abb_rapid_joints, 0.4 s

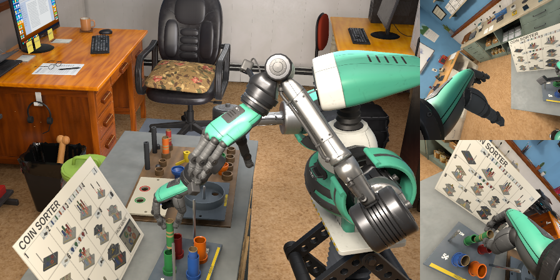R joints 96 3 -81 82 52 -100 90, 526 91 180, -1 0 -100, 96 -29 -1, 13, tips 15 31 124, 24 59 126, 6 59 125, -10 42 56, -22 42 51. L joints 140 64 -81 96 -92 110 -136, 425 331 480, 0 -1 -100, -96 -26 0, 96, tips 15 12 123, 21 -106 124, 4 -106 125, -13 -107 122, -28 -104 102. Torso joints 267. Base. Camera 548 1185 977, -10 -89 -45, -99 11 1
T_ROB_R: MoveAbsJ [95.5,3.1,-81.5,82.2,51.6,-100.0,89.6], vmax, fine, tool0;
T_ROB_R: g_MoveTo 13.5;
T_ROB_R: Set_thumb [15.3,30.9,123.8];
T_ROB_R: Set_index [23.6,59.3,125.5];
T_ROB_R: Set_middle [6.5,59.4,124.8];
T_ROB_R: Set_ring [-9.8,42.4,56.2];
T_ROB_R: Set_little [-22.0,41.7,51.3];
T_ROB_L: MoveAbsJ [139.7,63.6,-80.8,96.3,-92.4,110.4,-136.2], vmax, fine, tool0;
T_ROB_L: g_MoveTo 96.0;
T_ROB_L: Set_thumb [15.1,12.0,123.1];
T_ROB_L: Set_index [21.1,-105.7,124.2];
T_ROB_L: Set_middle [4.0,-106.2,125.3];
T_ROB_L: Set_ring [-12.5,-106.9,121.5];
T_ROB_L: Set_little [-28.1,-104.4,102.2];
Set_torso [266.5];
Set_base [0.0,0.0,0.0];

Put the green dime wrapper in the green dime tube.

T_ROB_R: MoveAbsJ [94.9,3.3,-81.9,82.2,50.8,-99.1,89.9], vmax, fine, tool0;
T_ROB_R: g_MoveTo 0.3;
T_ROB_R: Set_thumb [16.4,40.2,121.4];
T_ROB_R: Set_index [22.6,53.8,123.1];
T_ROB_R: Set_middle [6.3,55.0,123.0];
T_ROB_R: Set_ring [-9.9,42.5,55.9];
T_ROB_R: Set_little [-21.7,41.7,51.3];
Set_base [0.0,-0.1,0.0];
